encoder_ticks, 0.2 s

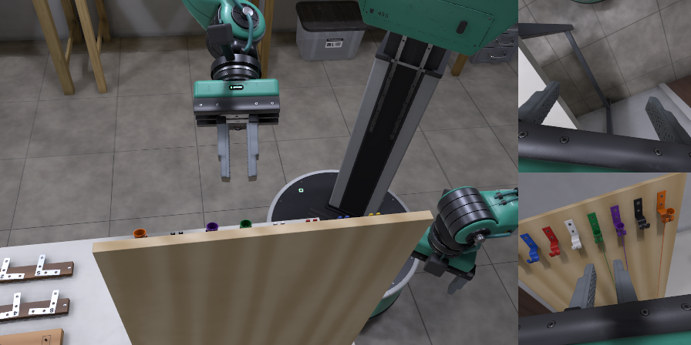R joints 115 45 -129 119 3 -34 -68, 667 -127 477, 82 47 -34, 48 -88 -6, 23. L joints 26 36 -51 110 43 -97 53, 463 187 126, 0 0 -100, 0 100 0, 110. Torso joints 796. Base. Camera 1002 31 923, -59 -23 -77, -44 90 7
3362,2555,576,3399,2086,1660,1274,23,2345,2459,1470,3303,2536,941,2650,110,796,0,0,2048

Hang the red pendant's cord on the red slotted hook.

3331,2545,603,3415,2207,1591,1368,44,2345,2459,1471,3303,2536,940,2650,110,795,0,0,2048
